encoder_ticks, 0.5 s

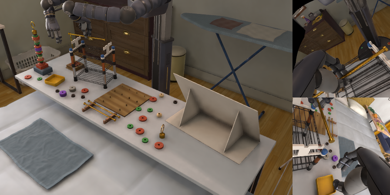R joints 81 19 -85 52 112 -64 -55, 660 -61 275, 0 0 -100, 17 98 0, 27, tips 15 26 124, 24 68 125, 6 68 125, -10 40 66, -21 39 60. L joints 80 21 -74 65 113 -105 -98, 527 87 323, 0 0 -100, 84 54 -1, 5, tips 15 -36 125, 24 -57 126, 6 -56 126, -10 -41 65, -21 -40 58. Torso joints 816. Base. Camera 1143 1618 982, -47 -68 -57, -83 56 0
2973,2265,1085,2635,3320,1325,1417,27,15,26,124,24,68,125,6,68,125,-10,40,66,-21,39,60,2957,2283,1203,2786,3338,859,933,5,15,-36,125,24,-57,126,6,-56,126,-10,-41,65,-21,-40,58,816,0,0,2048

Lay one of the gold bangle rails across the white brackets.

2974,2266,1085,2636,3319,1325,1418,27,15,26,124,24,69,125,6,68,125,-10,40,66,-22,39,59,2920,2281,1190,2784,3304,872,888,0,15,-40,124,23,-55,125,6,-54,125,-10,-41,65,-21,-40,57,816,0,0,2048
